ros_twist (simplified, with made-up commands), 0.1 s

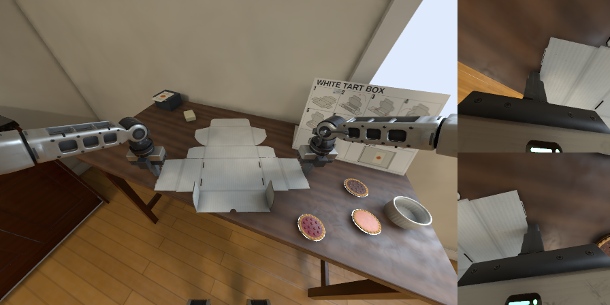R 489 -306 12, 0 0 -100, 1 -100 0, 0. L 480 281 12, 0 0 -100, 2 -100 0, 0. Base. Head 0 46. Camera 120 0 494, 70 0 -72, 0 -100 0

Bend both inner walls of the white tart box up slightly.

right_twist: {linear: {x: 0.001, y: 0.001, z: 0.025}, angular: {x: 0.00, y: 0.00, z: 0.00}}
right_gripper: {position: 0.000}
left_twist: {linear: {x: 0.005, y: -0.006, z: 0.025}, angular: {x: 0.00, y: 0.00, z: 0.00}}
left_gripper: {position: 0.000}
cmd_vel: {linear: {x: 0.000, y: 0.000}, angular: {z: 0.00}}
head: {pan: 0.00, tilt: 0.00}
